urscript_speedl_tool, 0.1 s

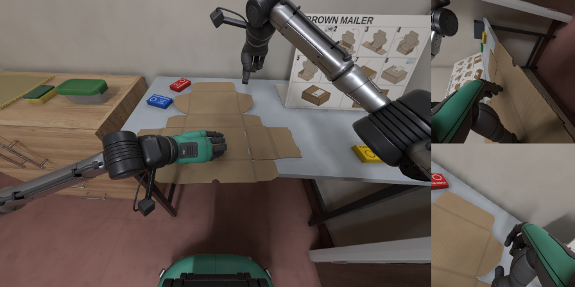R 99 245 486, -2 100 -7, 16 7 98, 26, tips 16 16 107, 17 69 105, 6 44 74, -10 40 66, -22 39 60. L -40 343 256, 3 73 68, -100 3 0, 96, tips 16 12 123, 22 -106 124, 4 -107 125, -12 -108 121, -28 -105 102. Base. Head 0 34. Camera 358, 0 77 63, 100 0 0

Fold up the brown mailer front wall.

speedl(in_tool([-0.005, 0.156, 0.160, 0.00, 0.00, 0.00]), a=5) # right
rq_move(178) # right
set_thumb([0.000, 0.000, 0.000]) # right
set_index([0.004, 0.023, 0.003]) # right
set_middle([0.000, 0.000, 0.000]) # right
set_ring([0.000, 0.000, 0.000]) # right
set_little([0.000, 0.000, 0.000]) # right
speedl(in_tool([0.000, 0.000, 0.000, 0.00, 0.00, 0.00]), a=5) # left
rq_move(0) # left
set_thumb([0.000, 0.000, 0.000]) # left
set_index([0.000, 0.000, 0.000]) # left
set_middle([0.000, 0.000, 0.000]) # left
set_ring([0.000, 0.000, 0.000]) # left
set_little([0.000, 0.000, 0.000]) # left
set_base([0.000, 0.000, 0.00])
set_head([0.00, 0.00])
